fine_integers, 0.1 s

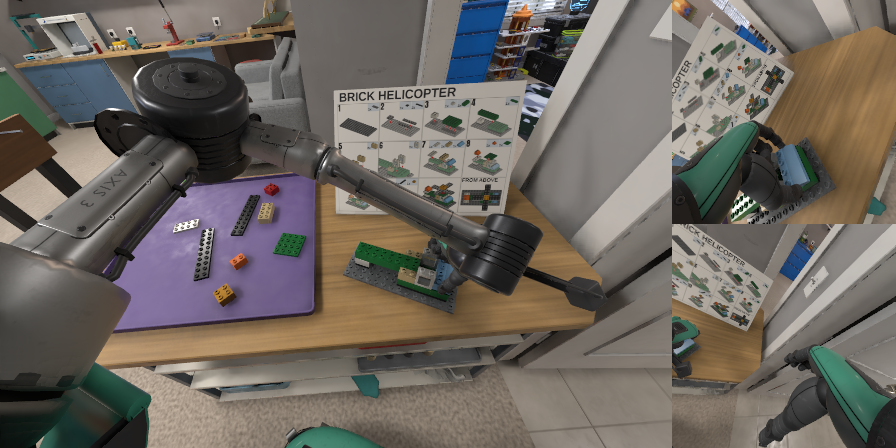R 390 -303 357, 0 0 -100, 100 -1 0, 96, tips 15 -12 123, 21 106 124, 4 106 125, -13 107 122, -28 104 102. L 478 -37 57, 2 19 -98, -100 8 0, 38, tips 16 -11 124, 16 -83 125, 7 -45 63, -11 -43 56, -22 -42 51. Base. Camera 180 32 459, 63 30 -71, 36 -93 -8
39005,-30265,35690,-22299,-22051,-10,9600,1496,-1205,12306,2111,10566,12423,395,10634,12532,-1254,10669,12162,-2815,10436,10223,47817,-3701,5732,-20250,22038,1910,3765,1619,-1115,12442,1615,-8276,12544,655,-4485,6258,-1059,-4283,5592,-2213,-4175,5078,0,0,0

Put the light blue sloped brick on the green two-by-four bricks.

39007,-30280,35686,-22301,-22051,-10,9600,1492,-1200,12307,2112,10562,12425,393,10631,12533,-1256,10666,12164,-2816,10434,10224,47915,-3693,5319,-20263,22020,1909,2228,1887,-5106,11351,1948,-4363,11442,656,-4487,6250,-1034,-4269,5614,-2136,-4097,5139,4,-7,1
